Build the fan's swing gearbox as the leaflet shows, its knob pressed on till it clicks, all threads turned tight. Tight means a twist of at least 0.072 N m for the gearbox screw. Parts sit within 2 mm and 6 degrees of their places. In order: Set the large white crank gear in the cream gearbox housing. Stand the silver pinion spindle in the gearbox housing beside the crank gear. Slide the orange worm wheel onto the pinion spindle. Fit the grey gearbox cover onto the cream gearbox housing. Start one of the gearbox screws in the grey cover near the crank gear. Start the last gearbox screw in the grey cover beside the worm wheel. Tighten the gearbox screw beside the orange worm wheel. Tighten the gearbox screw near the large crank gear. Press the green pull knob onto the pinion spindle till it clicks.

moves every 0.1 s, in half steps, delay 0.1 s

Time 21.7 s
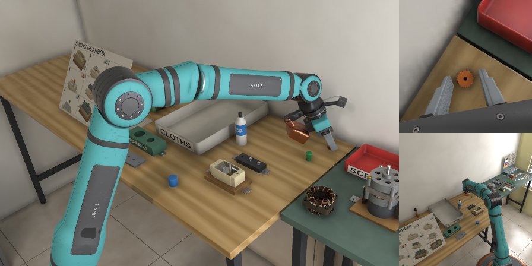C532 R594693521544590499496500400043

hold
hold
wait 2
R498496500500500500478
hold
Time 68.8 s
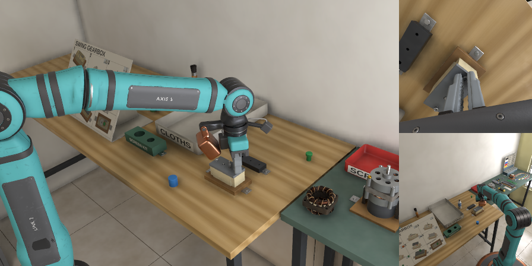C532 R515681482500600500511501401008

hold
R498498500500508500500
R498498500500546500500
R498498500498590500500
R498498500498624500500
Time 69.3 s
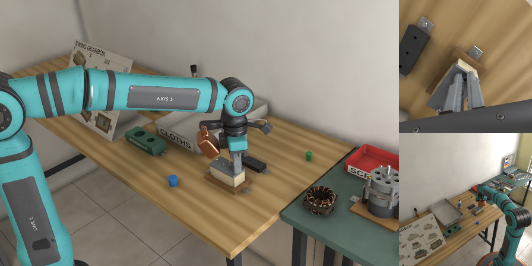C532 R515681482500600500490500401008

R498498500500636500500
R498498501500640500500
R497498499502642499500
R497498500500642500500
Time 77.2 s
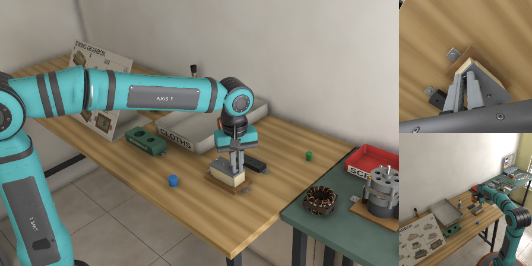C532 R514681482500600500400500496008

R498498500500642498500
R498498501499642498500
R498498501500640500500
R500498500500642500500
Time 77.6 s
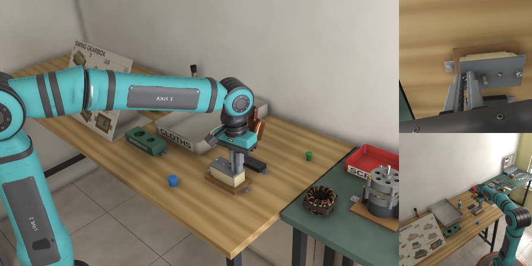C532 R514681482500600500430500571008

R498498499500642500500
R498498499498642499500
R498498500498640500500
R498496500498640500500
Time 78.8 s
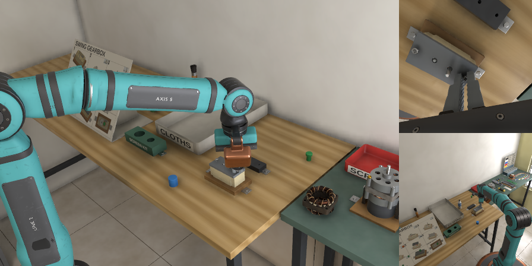C532 R514681482500600500599500487008

R498496501500634500510
R497496499501596502507
hold
R498498499
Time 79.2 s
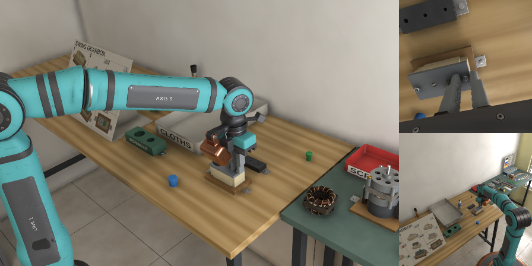C532 R514681482500600500562500422015

hold
hold
R498498499500454500500
R498498499501410498500
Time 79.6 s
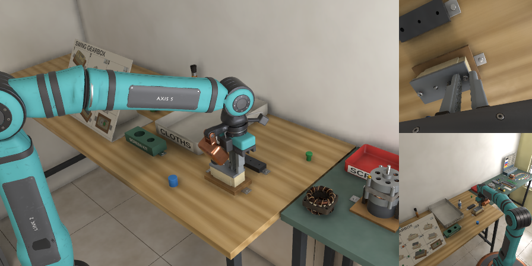C532 R514681482499600500557501418015

R497500500501374498500
R497500500500364500500
R498498501499362498500
R500498500499362498500
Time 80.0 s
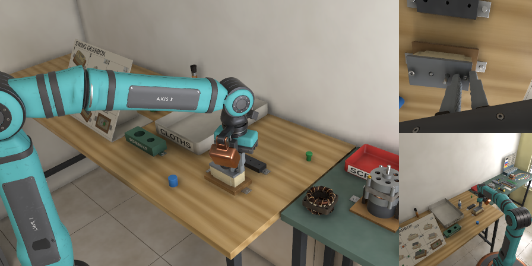C532 R514682482500600500593501464015

R498496500500362498500
R498498500500362500500
R498498500500362500500
R498498499500362500500
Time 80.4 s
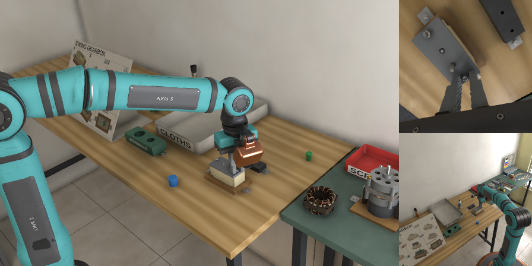C532 R515681482500600500590500543015

R498498499500362500500
R497496500501362499500
R497498499502362499500
R497498499502362499500
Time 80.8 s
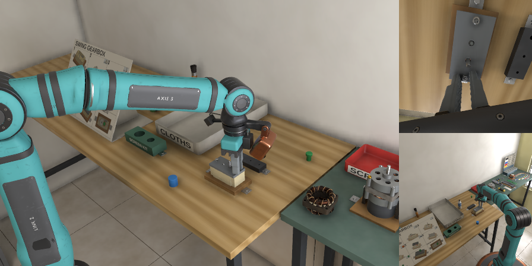C532 R515681482500600500522500598015

R498498498500360500500
R498498500500360500500
R498496499500362500500
R497496501500362500500
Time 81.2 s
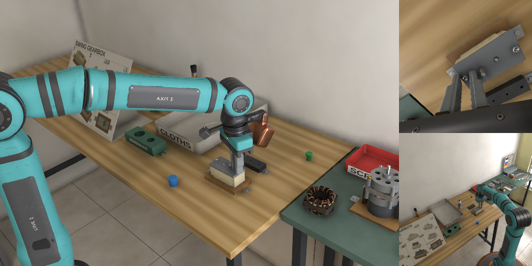C532 R515682482500600500453500588015

R497496500500362500500
R497498500500368500500
R497498499500406500500
hold
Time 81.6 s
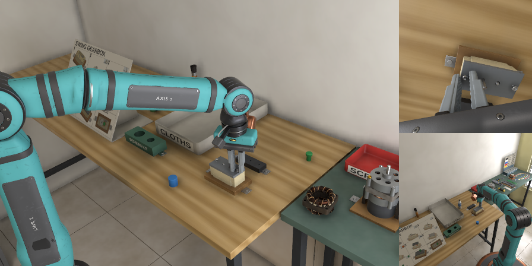C532 R514681482500600500404500527015

hold
R500498500500498500486
hold
hold
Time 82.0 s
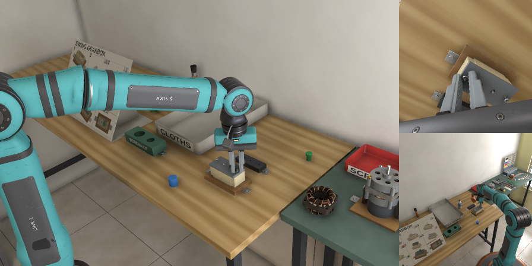C532 R514681482500600500400500506008

hold
R498498500502508500500
R498498500502546500500
R498498500500588500500
R498498500500622500500
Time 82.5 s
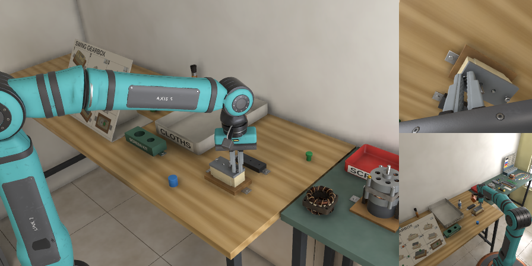C532 R514681482500600500402500519008

R498498501500634500500
R500498500500638500500
R499498498500638500500
R498498499500638500500
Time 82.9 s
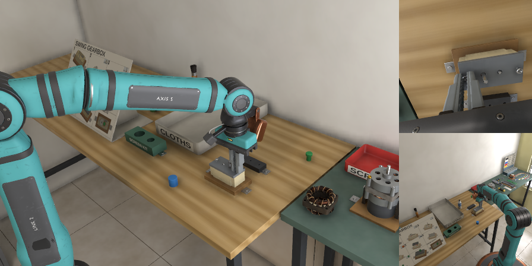C532 R514681482500600500435500576008

R498498499498638499500
R498498499498638499500
R498498500498638500500
R498498500498638500500
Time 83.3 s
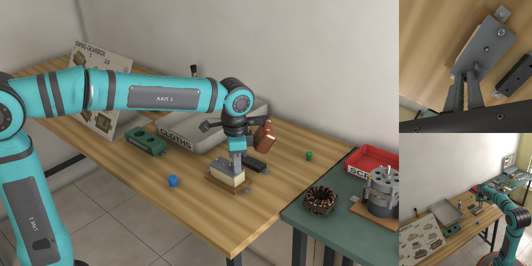C532 R514681482500600500510500600008

R498498501500638500500
R498498501499638498500
R498498501500638500500
R499498502500640500500
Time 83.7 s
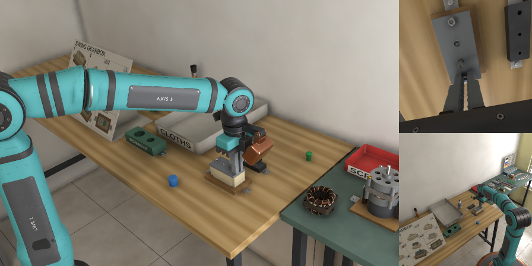C532 R514681482500600500579500562008

R498498499500640500500
R498498499500640500500
R498498500500638500500
R498498500500638500500
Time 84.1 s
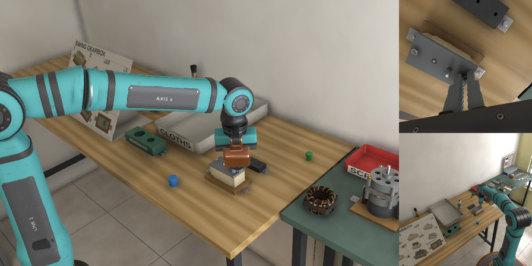C532 R514681482500600500597500475008

R498498501500632500500
R497498499501594502500
R497498500501552501510
R497498500500516500507
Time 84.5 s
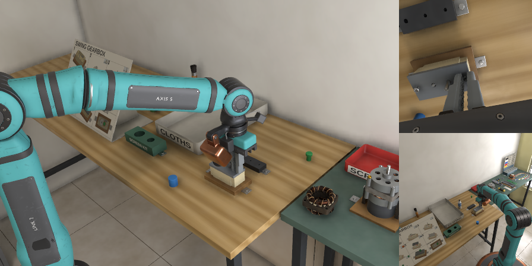C532 R515682482500600500563500422008

R498498499500504500500
hold
R498496499
hold
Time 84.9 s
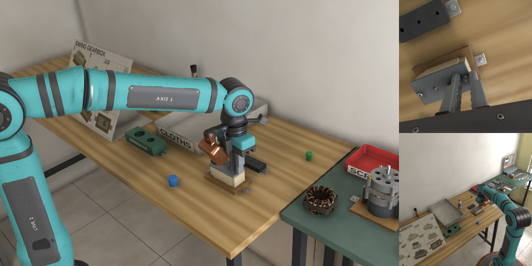C532 R515682482500600500557500418015

hold
hold
R497498501500458500500
R497498501500414500500
R497498500500380500500
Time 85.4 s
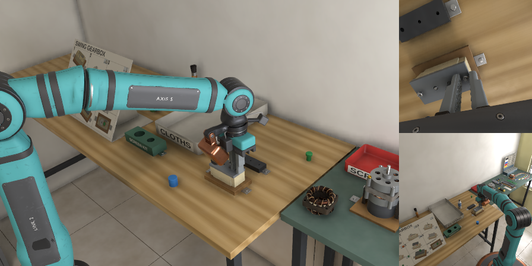C532 R515681482500600500560500420015

R499498499500370500500
R499498498500370500500
R497498499499376498500
R498498500500412498500
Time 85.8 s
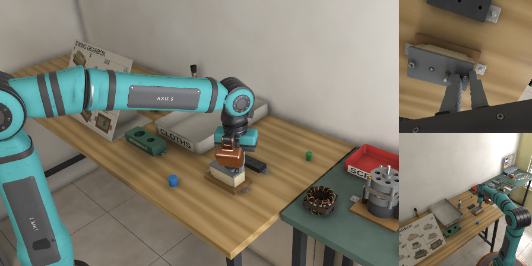C532 R515681482499600500598501479015

R496498500500452498500
R498498500
R498498500500498500486
hold
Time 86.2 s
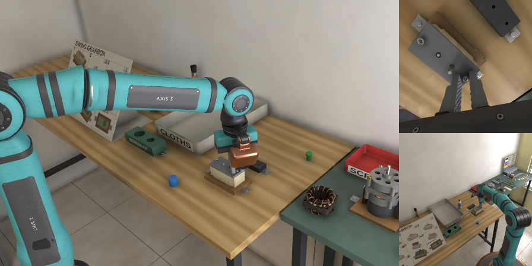C532 R514682482500600500598500519015

hold
hold
R498498500500506500500
R498498500500542500500
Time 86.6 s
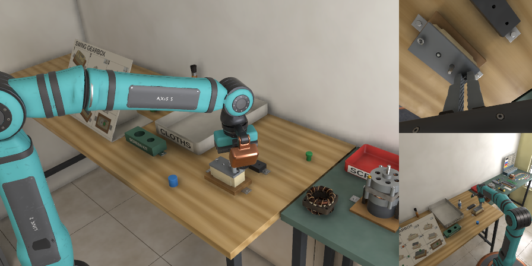C532 R514682482500600500598500518008

R498498500500584500500
R498498500500616500500
R498498500500628500500
R498498500500632500500
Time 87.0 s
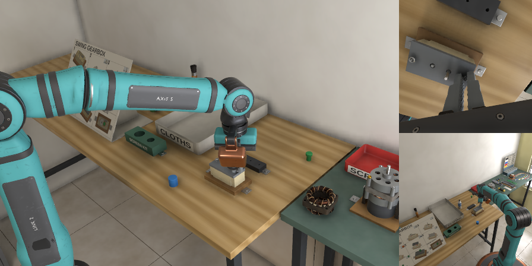C532 R514682482500600500596500472008

R497498499500626500500
R497498499500590500500
R497498500500548500510
R497498500500516500507
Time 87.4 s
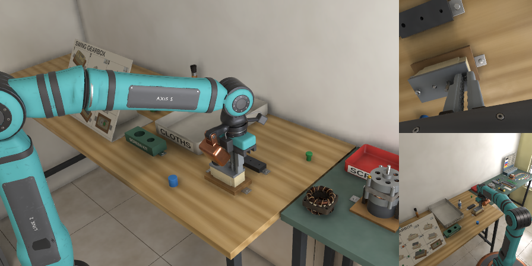C532 R514682482500600500559500420007

hold
hold
R498496499
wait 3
R497478501500488500500
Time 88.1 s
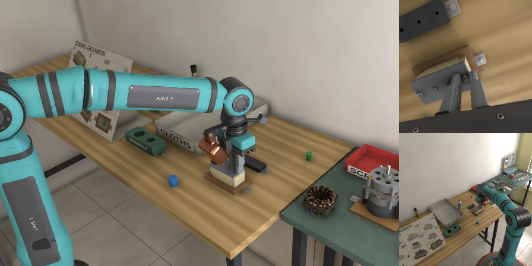C532 R514681482500600500556500417015

R496460502500472500500
R494450505500438500500
R489456507500406500500
R488466510500382500500
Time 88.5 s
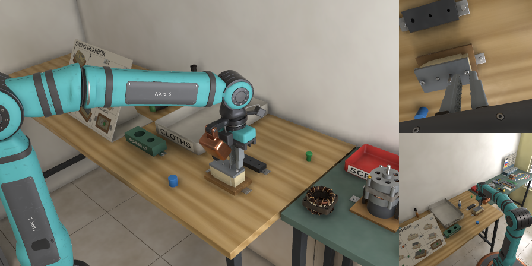C532 R514676483500600500573500431015

R486474511500372500500
R488480511500370500500
R488482510502368499500
R487486510502368500500
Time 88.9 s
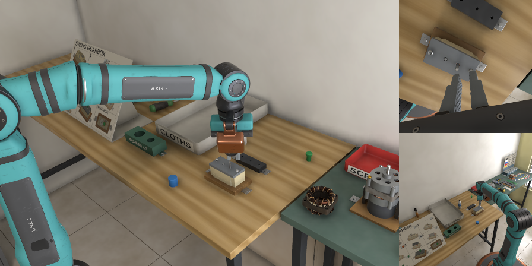C532 R512671485500600500600500508015

R487488511500368500500
R487490511500368500500
R487490512500370500503
R487492510500370500500
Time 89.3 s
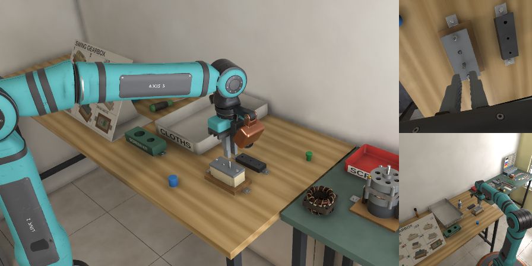C532 R510670487500600500566501575017

R486492512502370499500
R488494512502368499500
R487496511502368499500
R487496510500368500500
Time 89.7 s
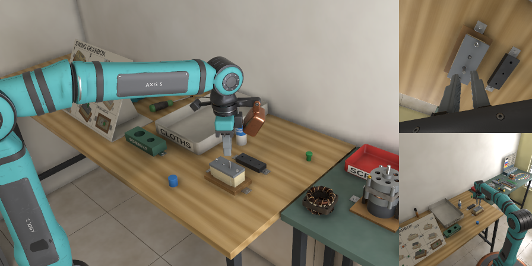C532 R508669489500600500495500600018

R487498511500368500500
R487498511500368500500
R489500510500368500500
R487500511500368500500
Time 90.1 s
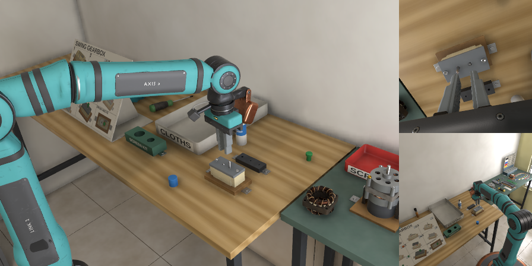C532 R507669491500600500434500575018

R487502509501368501500
R486504511501368502500
R487506511501370502500
R488508510500370500500
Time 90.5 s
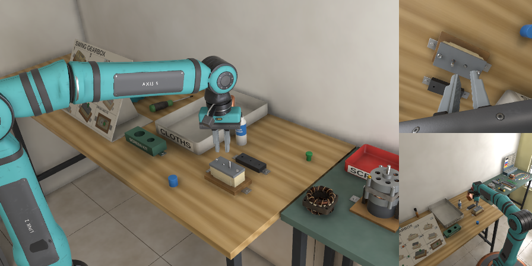C532 R505670492500600500400500507018

R488510510500370500500
R488512510502368500500
R486512512502368501500
R488514511500368500500
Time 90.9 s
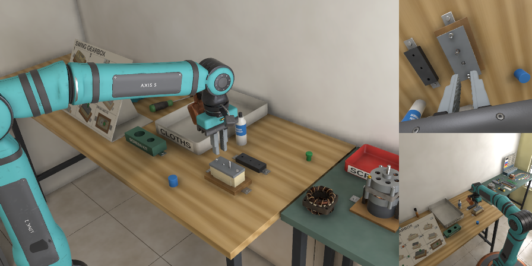C532 R503672494500600500423500436018

R489518511500370500500
R488522511500372500500
R489528509500382500500
R491532506500406500500
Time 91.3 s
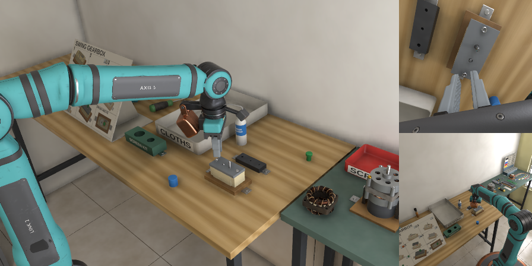C532 R501676496500600500488500401018

R494532504500436500500
R496524504500466500500
R496512501
R498502500500496500500
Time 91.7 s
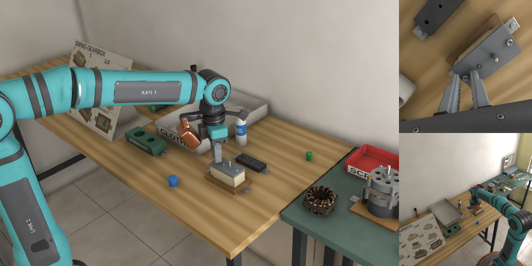C532 R500681497500600500526500403018

hold
hold
hold
hold
R498498499500500500483
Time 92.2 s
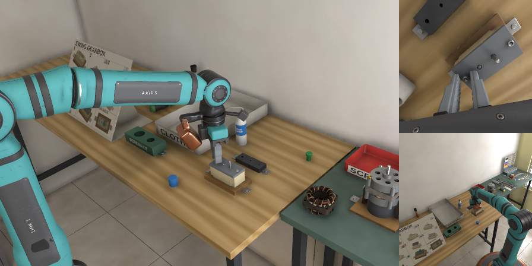C532 R501681497500600500526500403018

hold
hold
hold
R498498499500508500500
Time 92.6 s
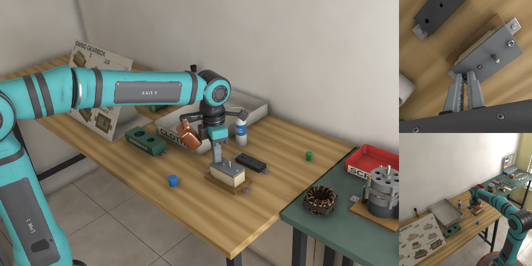C532 R501681497500600500526500403008

R498498499500546500500
R498498499500590500500
R498498500500624500500
R498498500500636500500
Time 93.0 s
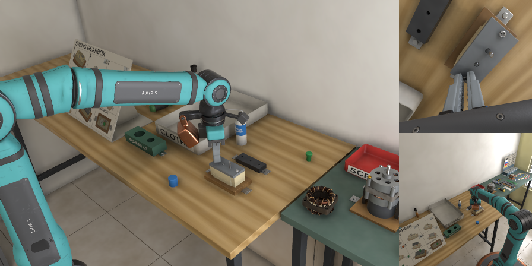C532 R501681497500600500495500400008

R498498500500640500500
R498498501500642500500
R497498499500642500500
R497498500500642500500
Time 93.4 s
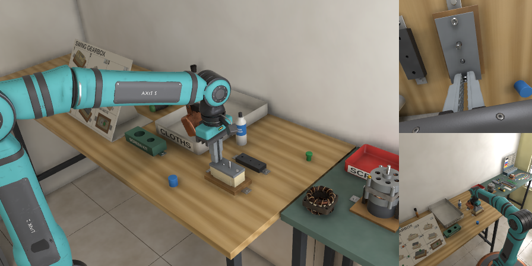C532 R501681497500600500424500435008

R497498501501640498500
R497498501501642498500
R498498500500642498500
R498498500500642500500
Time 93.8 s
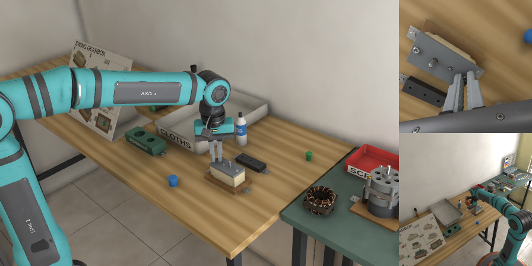C532 R500681497500600500401500512008

R498498500500640500500
R500498500500640500500
R500498500499642498500
R500498500499642499500
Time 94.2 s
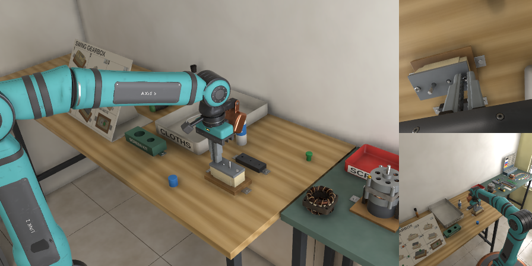C532 R500681497500600500442500581008

R500498500498642499500
R500498500498640499500
R500498500500640500500
R500498500500642500500
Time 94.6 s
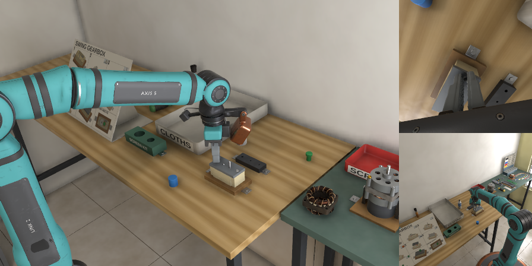C532 R500681497500600500520500598008

R500498500500642500500
R499498498499642498500
R499498499499640499500
R498496499498640499500
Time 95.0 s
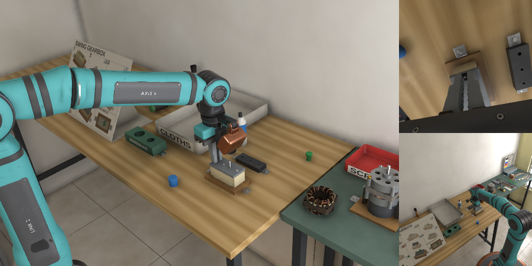C532 R500681497500600500586500551008

R498496499499642502500
R499496498500642502500
R498496498500642502500
R498496498500634500510
